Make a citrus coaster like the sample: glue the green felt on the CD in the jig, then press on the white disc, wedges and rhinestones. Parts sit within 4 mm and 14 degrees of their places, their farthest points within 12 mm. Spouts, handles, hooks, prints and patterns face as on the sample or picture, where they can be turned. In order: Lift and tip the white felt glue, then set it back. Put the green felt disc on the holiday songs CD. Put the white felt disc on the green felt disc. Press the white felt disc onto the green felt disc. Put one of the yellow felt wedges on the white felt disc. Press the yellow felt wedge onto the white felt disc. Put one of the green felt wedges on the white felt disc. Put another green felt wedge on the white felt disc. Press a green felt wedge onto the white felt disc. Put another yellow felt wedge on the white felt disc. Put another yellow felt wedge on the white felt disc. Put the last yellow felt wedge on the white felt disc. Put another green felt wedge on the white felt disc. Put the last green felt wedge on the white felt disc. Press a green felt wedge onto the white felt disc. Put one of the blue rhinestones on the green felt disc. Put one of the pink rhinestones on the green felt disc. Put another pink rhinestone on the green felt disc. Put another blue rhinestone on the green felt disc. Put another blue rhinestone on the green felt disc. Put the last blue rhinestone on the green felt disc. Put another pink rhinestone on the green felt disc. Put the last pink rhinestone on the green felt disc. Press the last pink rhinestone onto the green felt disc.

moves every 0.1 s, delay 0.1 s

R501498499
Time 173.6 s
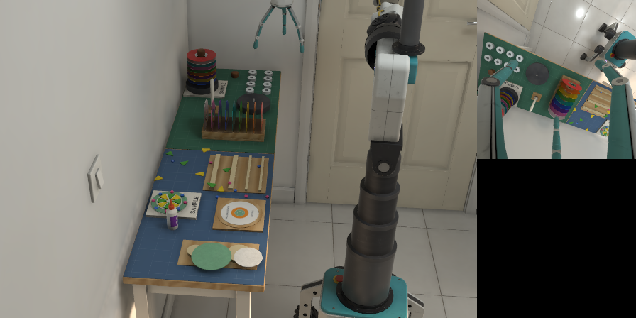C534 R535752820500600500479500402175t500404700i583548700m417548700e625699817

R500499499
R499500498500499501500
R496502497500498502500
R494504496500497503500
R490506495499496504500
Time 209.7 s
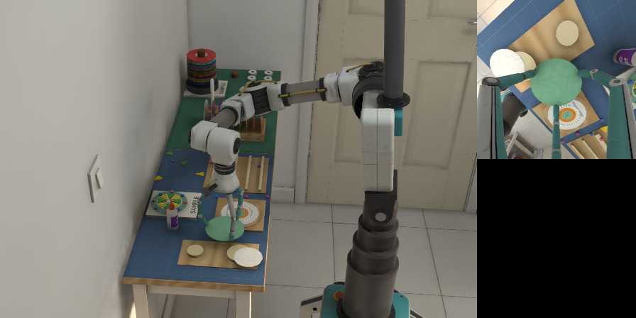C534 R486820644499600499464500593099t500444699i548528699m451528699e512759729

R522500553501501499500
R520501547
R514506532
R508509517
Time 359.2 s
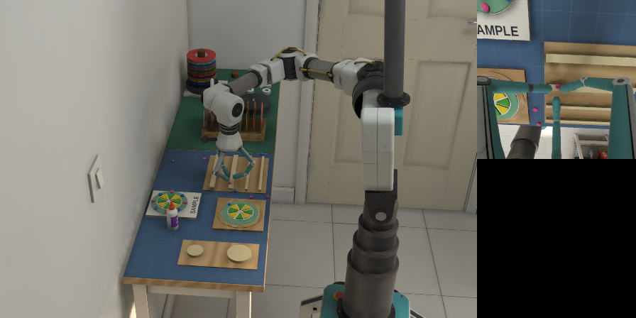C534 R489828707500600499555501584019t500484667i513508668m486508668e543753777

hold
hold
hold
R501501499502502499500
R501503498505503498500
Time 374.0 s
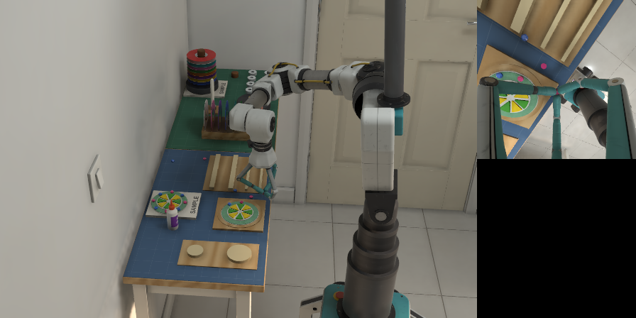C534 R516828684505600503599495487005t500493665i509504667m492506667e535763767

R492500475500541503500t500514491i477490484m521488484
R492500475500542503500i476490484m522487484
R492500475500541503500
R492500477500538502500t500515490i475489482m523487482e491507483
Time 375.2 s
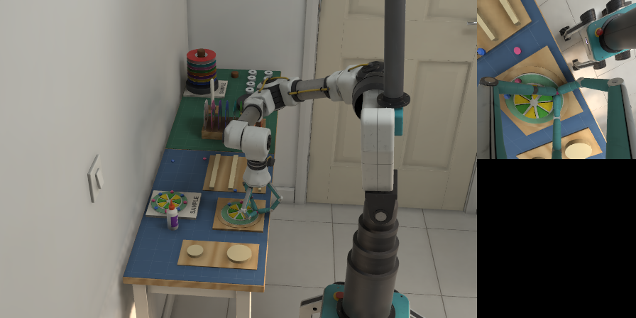C534 R510834667501600500543500410005t500493665i509504667m491506667e527769753

hold
Rt500513492i478491485m521488485
Rt500504498i492496496m508496496
Rt500499500i500500501m500500501
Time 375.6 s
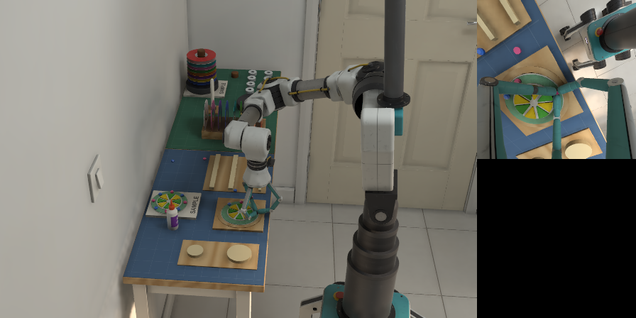C534 R510834667501600500543500410005t500493665i509504667m491506667e527769753

Rt500499500i501501500m499501500
Rt500498500m498501500
hold
Rm499500500
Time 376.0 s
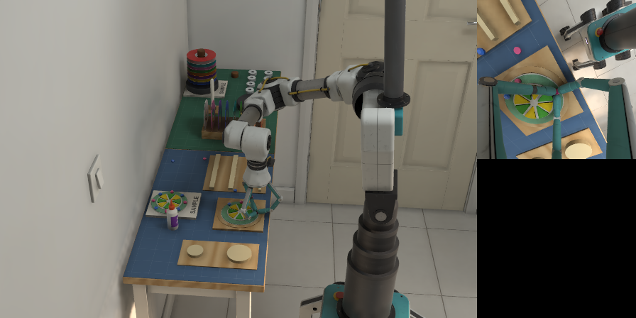C534 R510834667501600500543500410007t500492665i509505667m491506667e527769753

R501494499t500498501i501501500
R500490499500500501500
R496490498500500506500t500498501
R493496498500500510500t500499501
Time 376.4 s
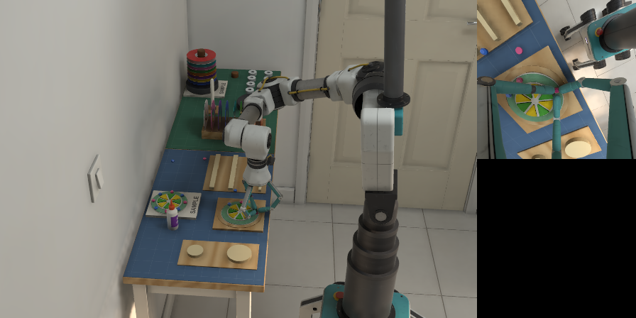C534 R509832667500600500543500410010t500489666i510506667m490506667e527769753

R494502498501500509500t500499501
R497506499
hold
hold
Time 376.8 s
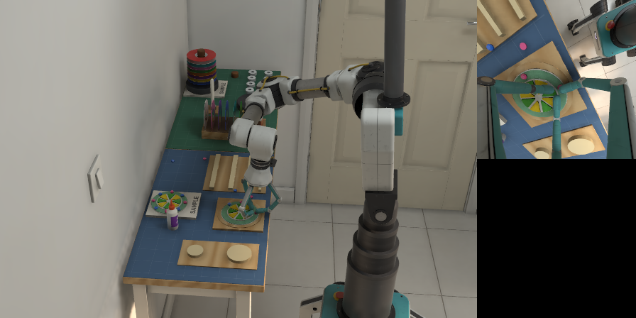C534 R507833667491600501543505410011t500488667i510506666m490506667e526768753

R501496500i500500502
R501492500
R501492499
hold
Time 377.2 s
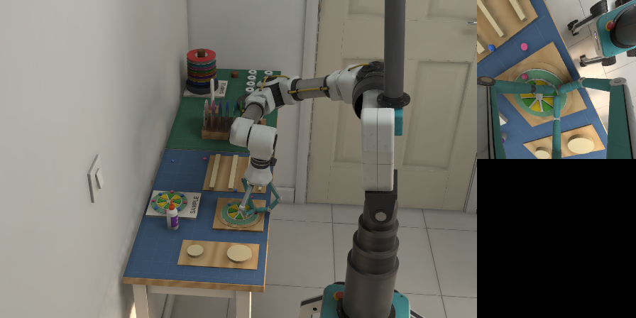C534 R507832667491600501543505410011t500488667i510506668m490506667e526768753

hold
R500499499
hold
R500498500t500497500i502502499m498501500
R499493503500502500500t500496500i503502499m497502500
R497489510499504499500i503502500
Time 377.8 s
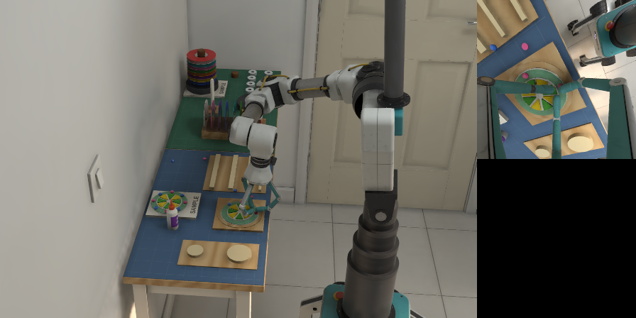C534 R507831667491600501543505410012t500487667i511506668m489507667e526767753

R490490526499510498500
R483495542499515496500m499500500
R477499552499519495500
R476500555498521495500
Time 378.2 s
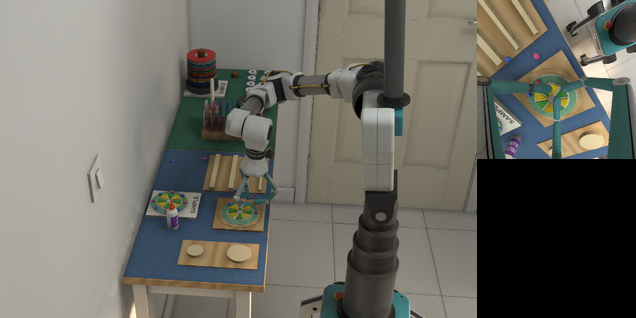C534 R504828675493600501533503406019t500484667i513508668m487508667e530765760

R477500552499520496500
R481501546500517496500
R487505532500512497500
R493509517500507499500
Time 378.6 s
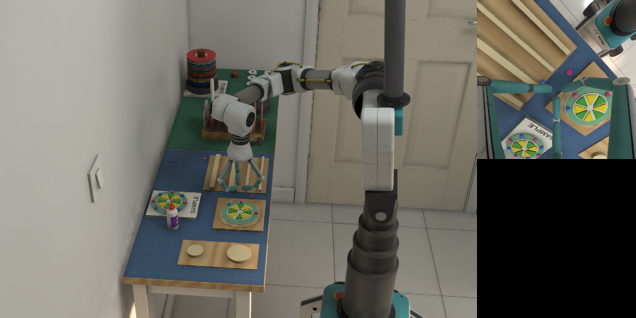C534 R496829695499600500509500400019t500484667i513508668m486508667e540763772

R498507506
hold
hold
hold
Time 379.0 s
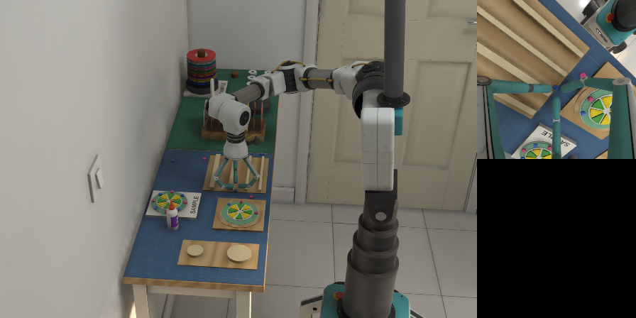C534 R494831700500600499503499400019t500484667i513508668m486508667e543764774

R501505498501498502500
R501510498501496503500e503500503
R501513498
R500511499
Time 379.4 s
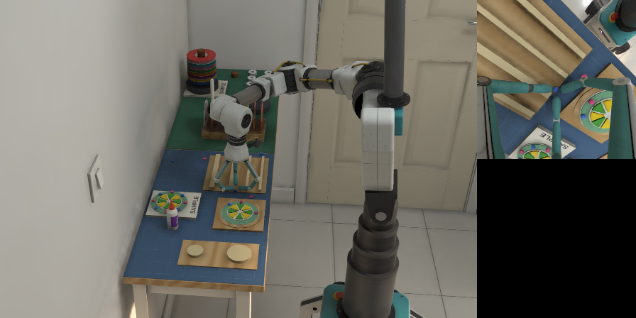C534 R494834699498600500505500400019t500484667i513508668m486508667e543764774

R501507499
R501503499
R501500499500500501500
hold
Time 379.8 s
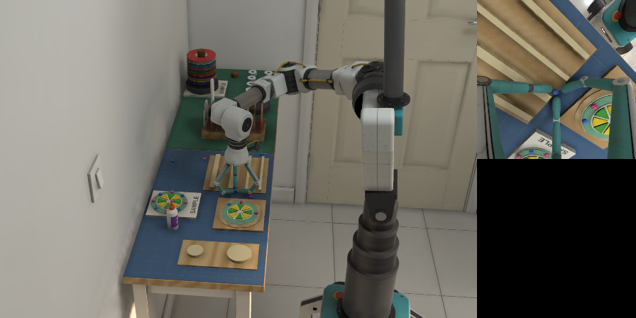C534 R494836699498600500506500400019t500484667i513508668m486508667e543765774

hold
Rt500503500i498498500m502499500
Rt500505500i496497500m504498500
Ri496497500
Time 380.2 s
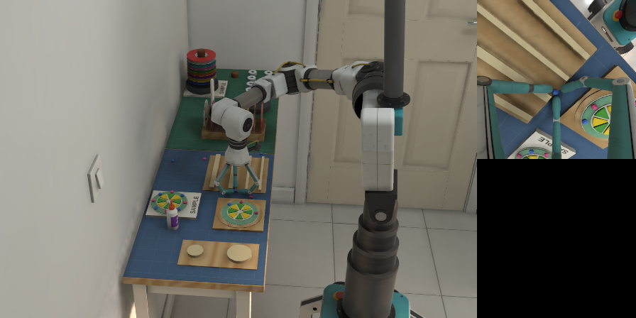C534 R494836699497600500506500400016t500486667i513507668m487508667e544765774

Rt500505500i495498500m504497500
Rt500505500i495498500m504497500
Rt500499500i495498500m500499500
Rt500503498i496497497m504497497
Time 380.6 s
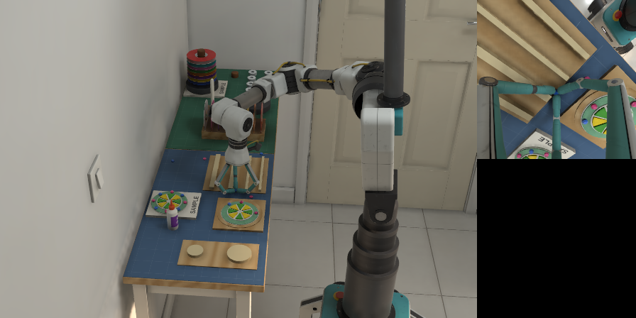C534 R494836699497600500506500400007t500491668i508505668m490506668e544765774

Rt500504497i495497496m506497496
Ri496498497m506497497
hold
Rt500503499
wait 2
R500490499m506497497
R501481498501497500500i495497496m507496496
R502476493501484500500
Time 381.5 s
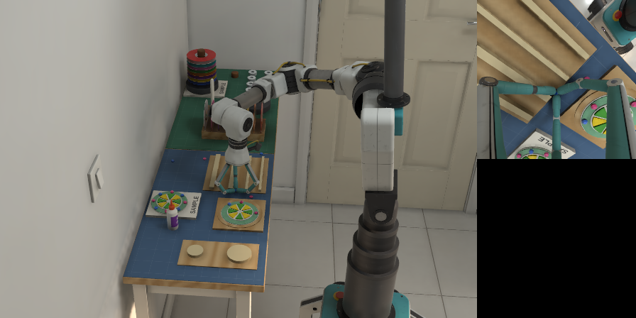C534 R494836699497600500506500400005t500492667i507504667m490506668e544765774

R504478487501470499500t500505498i493496496m508496495
R505486483501460499500t500505497m509495495
R505493482501456499500t500506497i492496495m510495494
R506498482501455500500t500506496i491495494m511495493
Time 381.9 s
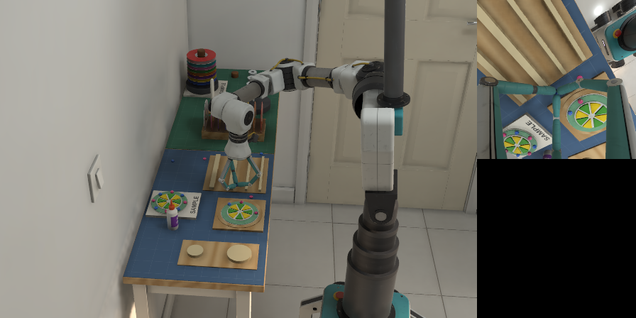C534 R494828696497600500536501407005t500492667i507504667m490505668e540761773

R505499482501454500500t500507496i490495494m512494493
R505499482501454500500m512494492
R505500481501454500500t500508495i489494493m513493491e490493492
R505500481501454500500i488493492m514493491
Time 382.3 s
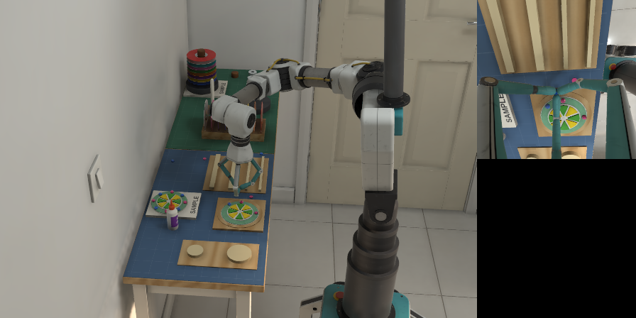C534 R496828690498600500581502442005t500492667i507504667m490505668e536760769

R505499482501454500500
R506499482501454499500t500510494i487493491m516492490
R505499482501454499500
R505499481501454500500t500511493i486492490m517491488
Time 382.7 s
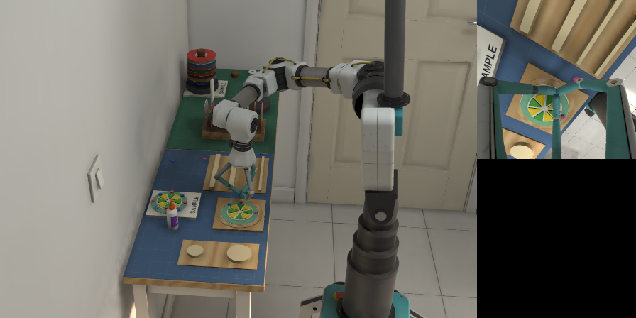C534 R498828683498600500600502497005t500492666i507504667m490505667e532757766

R505500482501454500500i485491490m518491488
R505499482501454500500
R505499482500455500500t500512493i484490489m519490487
R505499482500455499500t500513492i483490488m520490486
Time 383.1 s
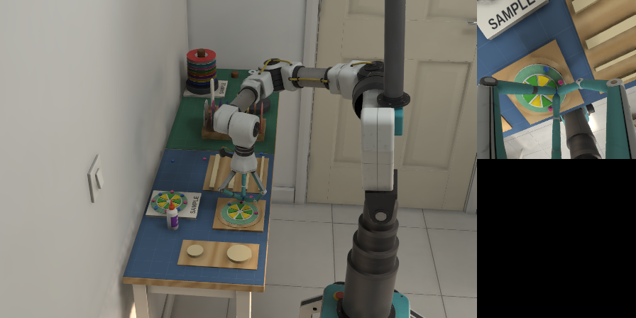C534 R499829677498600500585501553005t500492666i507505667m490505667e527756761

R506499482500454499500
R505499481501454500500t500514491i482489487m522490485
R505499481500454500500m523490484
R505499482500454500500t500515490i481488486m524489483e490492488
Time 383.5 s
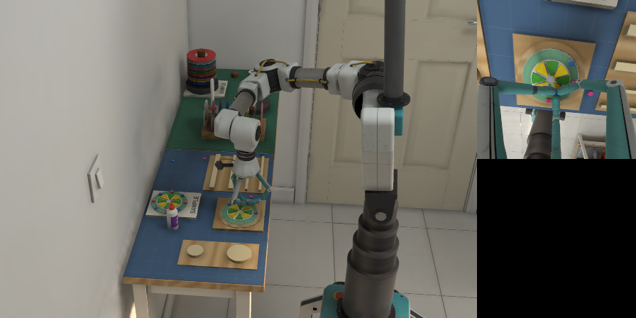C534 R501829670499600500542501591005t500492666i506505667m490505667e523754756

R505500483500454499500
R505499482500454500500t500516489i480487485m525489482
R505499482500455500500
R505500482500457500500t500517489i479486484m526488481
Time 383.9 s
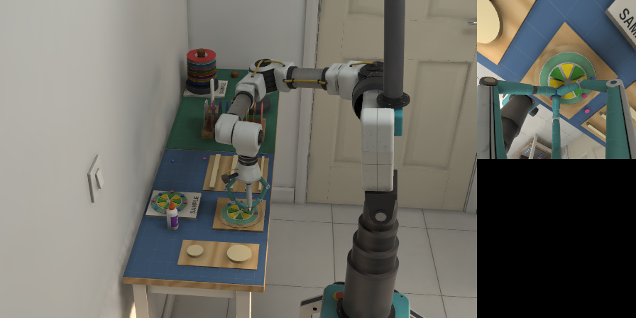C534 R503829664500600499485501599005t500492666i506505667m490505667e519752751

R504502484500460500500t500518488i478486483m527488480
R503507488500470500500
R503512493500482500500t500519487i477485482m528487478
R502513496500492500500
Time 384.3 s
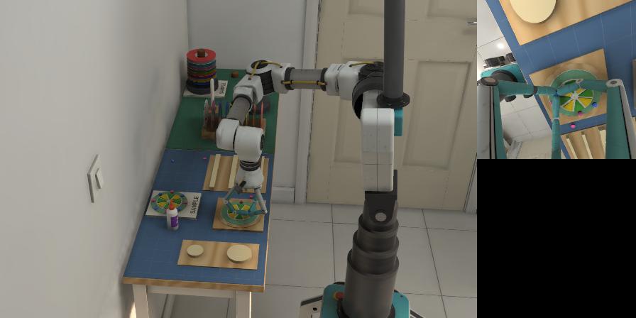C534 R504830658500600499439500580005t500492666i506505667m490505667e516751746

R501511498500497500500
hold
hold
R501500499
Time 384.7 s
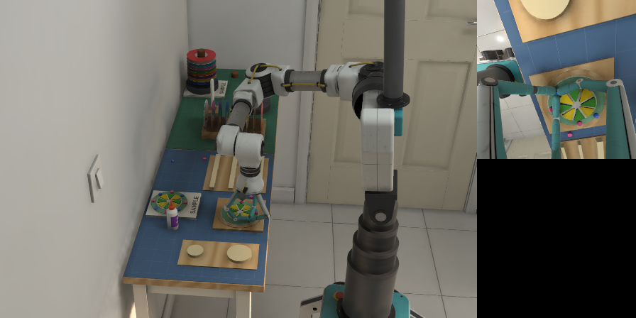C534 R504834658500600499434501575005t500492666i506505667m490505667e516753745

Rm529487478
hold
Rt500514491i482488487m523490485
Rt500505497i493495496m509496496
Rt500499500i500500501m500500501
Rt500499500i501501500m499501500
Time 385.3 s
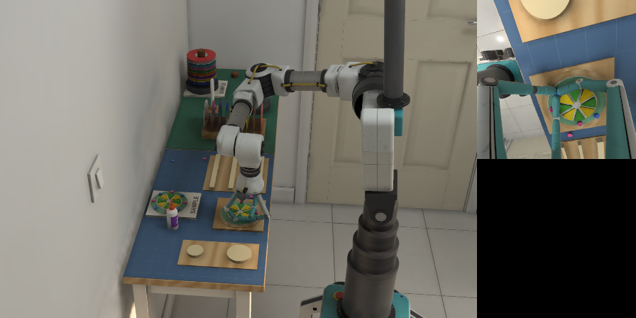C534 R504834658500600499434501575005t500492666i506505667m490505667e516753745

Rt500498500
Ri501501500
R501499499m499501501
R501494499m498501501
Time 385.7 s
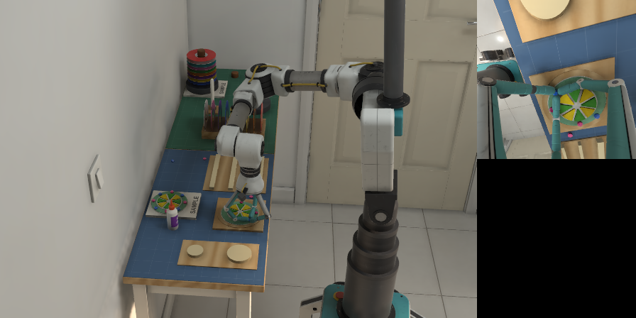C534 R504834658500600499434501575008t500490666i507506667m489506667e516753745

R500490500501500501500
R498491503504500504500i502501500m500500501
R498496505508500506500t500499501i503500500m502499500
R498502504507500506500
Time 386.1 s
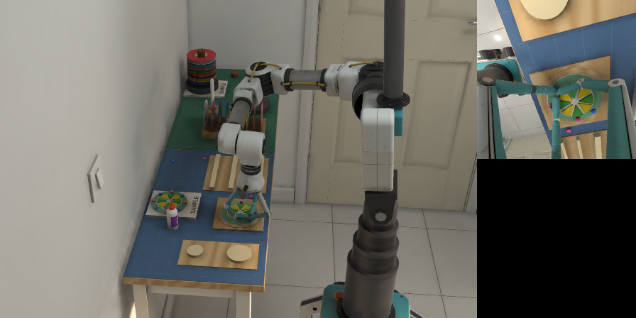C534 R504832659497600502434497575010t500490666i508506667m488506668e516751745

R499505501t500499501
R500505500
R501502500t500499501
R501497500t500498502
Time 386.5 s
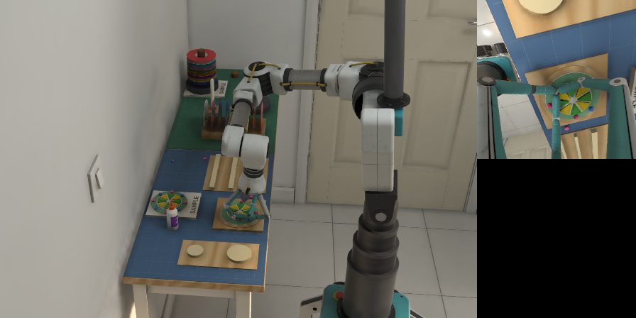C534 R503833660493600507434490575009t500490666i510506667m490505668e514750742

R500493500
R501493499t500498502
Rt500499500
Rt500500499
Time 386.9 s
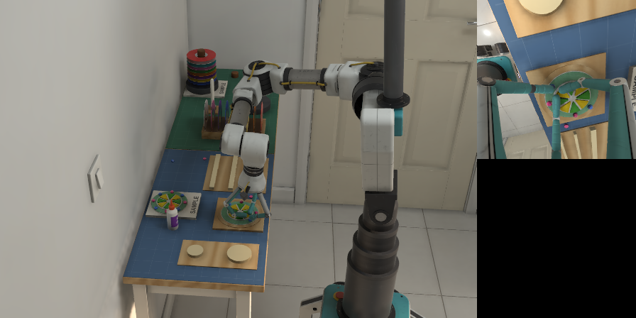C534 R503831660493600507434490575011t500488668i510506667m490505668e514749743

R500499499
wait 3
R501493504500502500500t500496500i504502500m496502500
R503488513500504500500
R505489531499509500500m497502500
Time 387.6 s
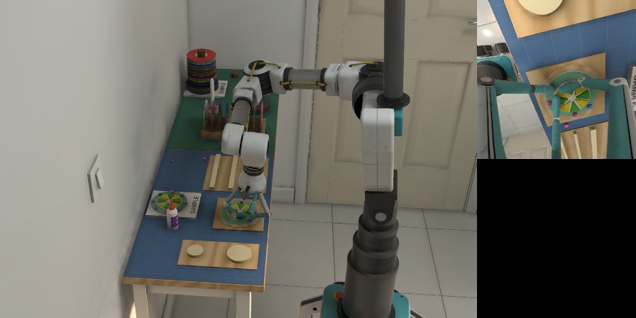C534 R503831660494600507435490575012t500487667i511506667m489506668e515749743

R508495549498514500500
R509499561497517500500
R510500564498518499500
R509499563498518499500
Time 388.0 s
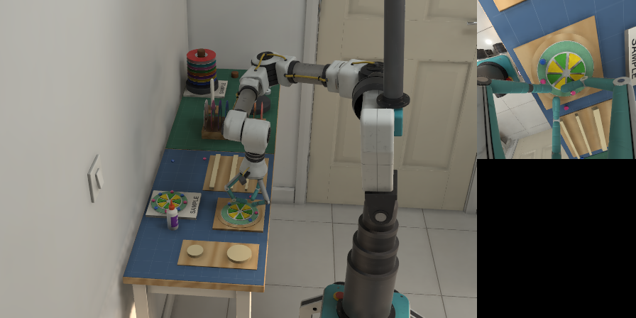C534 R505828676494600505447492584019t500484667i514508667m486508668e524747759

R509499562498519499500
R509499563498519500500e557492549
R509499563499518500500
R509499563499518499500
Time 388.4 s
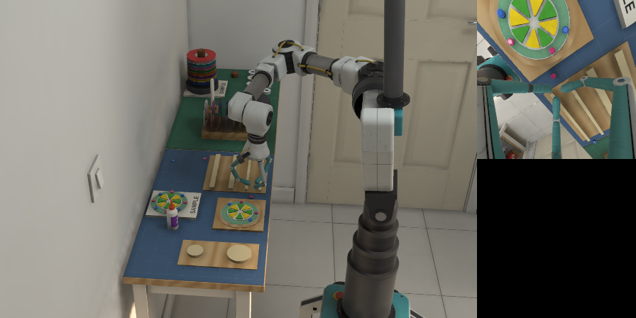C534 R509828699496600503468496595019t500484667i514508667m486508668e543746779

R509500563499518499500
R508500563499518499500
R509499563499518499500
R509499563498519499500
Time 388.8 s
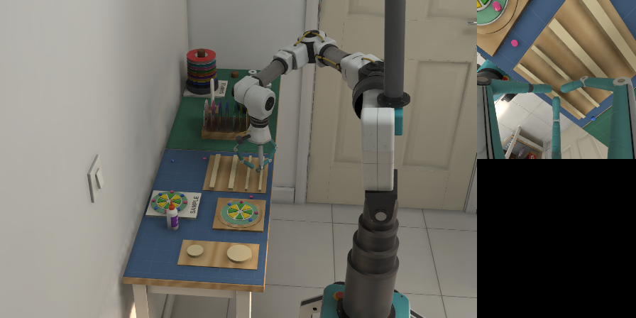C534 R512829723497600502491498600019t500484667i514508667m486508668e566743792

R509499563499519499500
R508500559499517499500
R507502552499515499500
R506507536500511499500
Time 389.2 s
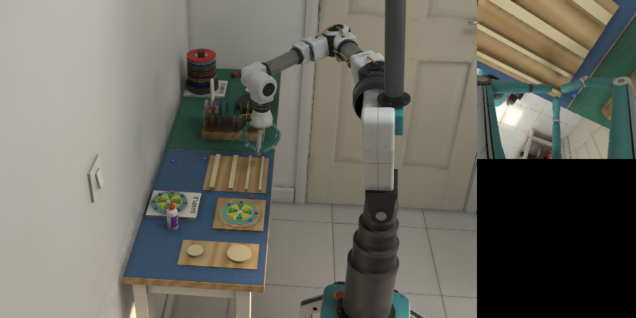C534 R515829746499600500514500599019t500484667i514508667m486508668e586740798

R503510519
R501508506
hold
R501500499
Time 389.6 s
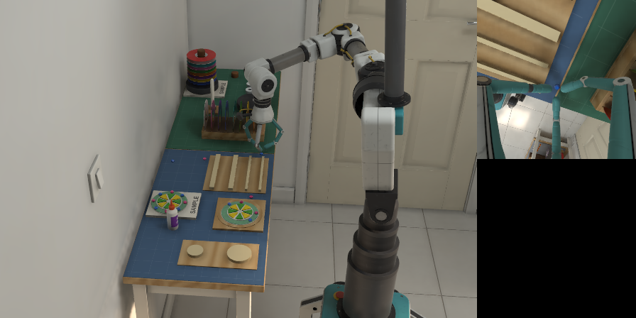C534 R517832756500600499524500597019t500484667i514508667m486508668e592740799

hold
hold
R500501498502502500500
R500503498504504499500e491498499
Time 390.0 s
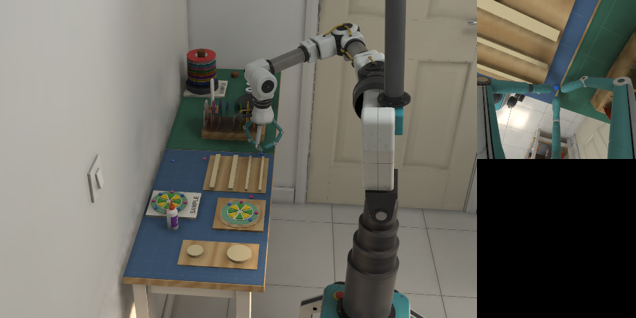C534 R517832756500600500524500597019t500484667i514508667m486508668e592740799

R500507498506505499500
R500509499506504499500
R501510499504503499500
R501509499
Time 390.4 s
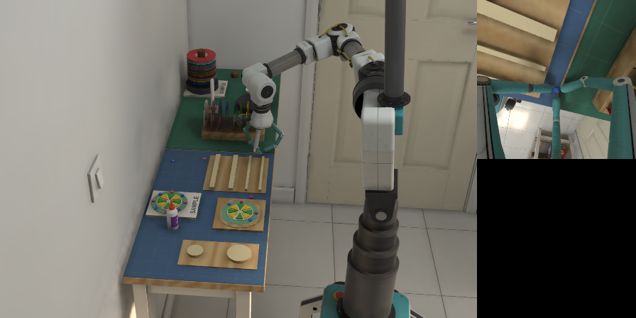C534 R517835756502600506529493596019t500484667i514508667m486508668e588740799

R501505499
hold
hold
Rt500502501i498499500m503499500
Rt500504501i496498500m505498500
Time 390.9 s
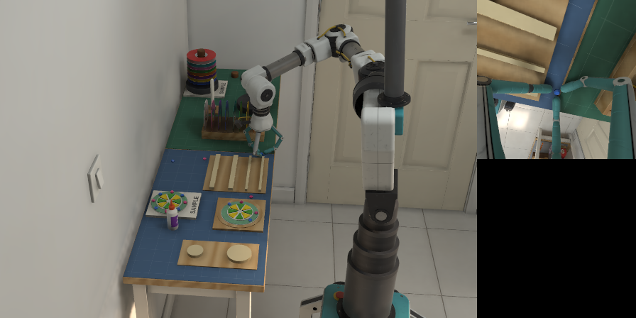C534 R517837756502600507530493595019t500485667i514508667m486508668e587741798

Rm505497500
Rt500504501i496498501m504497500
Rt500505500i496498500m504497499
Ri500500501m501500500
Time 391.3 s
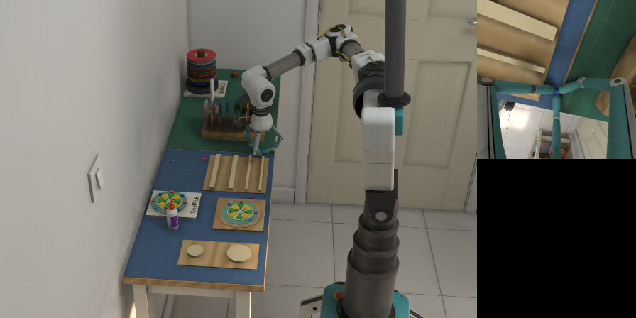C534 R517837756502600507530493595009t500489667i510506667m491505668e587741798

Rt500501500i499500500
Rt500503498i494497497m506497497
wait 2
R501490499
R500481496500498500500
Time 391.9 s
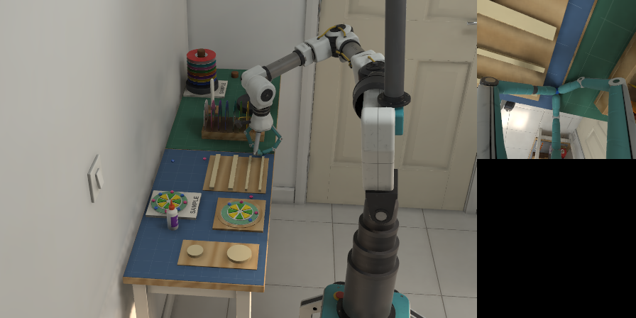C534 R517837756502600507530493595006t500492667i510505668m492504668e587741798

R499474485499487499500t500503498i493497496m506497496
R498475471499475498500t500504498i494497497m505497497
R495483459499464498500t500504498i495497498m505497497
R495491452498458498500t500500502i500500502m501500502
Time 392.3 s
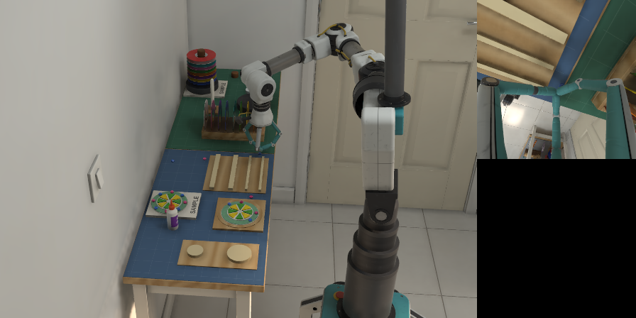C534 R516830752502600507516493599000t500494666i506503666m495502666e586740798

R495497450498456497500t500503502i497498502m503499502
R496499450498455497500e463503489
R495500450498455498500t500509494i489494493m511494492e462502487
R496499455498460498500t500512491i485491489m516491488
